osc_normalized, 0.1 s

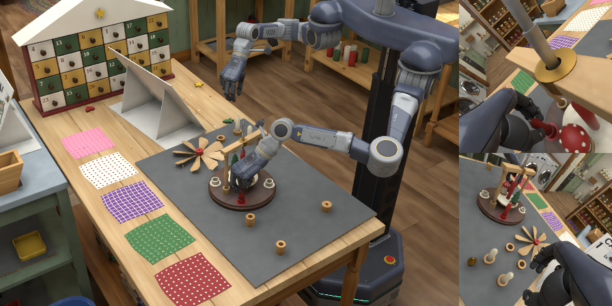R 385 -332 168, 0 0 -100, 90 43 0, 36, tips 15 21 124, 23 72 125, 7 72 125, -10 40 66, -21 39 60. L 615 47 91, 3 -2 -100, -98 20 -3, 8, tips 15 -36 125, 24 -60 125, 6 -58 125, -10 -43 56, -22 -42 51. Base. Camera 1349 1079 1166, -44 -67 -60, -83 55 0

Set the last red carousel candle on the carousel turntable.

[0.003, 0.120, -0.063, 0.000, 0.000, 0.000, 0.26, 0.000, 0.000, 0.000, 0.000, 0.000, 0.000, 0.000, 0.000, 0.000, 0.000, 0.000, 0.000, 0.000, 0.000, 0.000, 0.004, 0.003, -0.002, 0.000, 0.000, 0.000, 0.77, -0.001, 0.010, 0.001, -0.004, -0.012, 0.001, 0.001, -0.006, 0.000, 0.000, 0.000, 0.000, 0.000, 0.000, 0.000, 0.000, 0.000, 0.000]
